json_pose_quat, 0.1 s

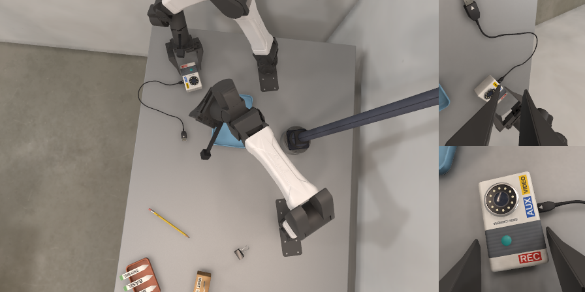R 352 -306 878, -9 57 -82, 99 16 0, 75. L 344 -89 1018, 51 -44 -74, 65 -37 67, 26. Camera 306 118 1845, -3 -13 -99, -99 11 2
{"right": {"position": [0.352, -0.306, 0.878], "rotation": [0.231, -0.618, -0.726, -0.195], "gripper": 0.075}, "left": {"position": [0.344, -0.089, 1.018], "rotation": [0.339, 0.816, 0.450, 0.129], "gripper": 0.026}}

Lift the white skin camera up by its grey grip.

{"right": {"position": [0.351, -0.302, 0.871], "rotation": [0.231, -0.617, -0.726, -0.195]}, "left": {"position": [0.344, -0.088, 1.018], "rotation": [0.339, 0.816, 0.450, 0.128]}}
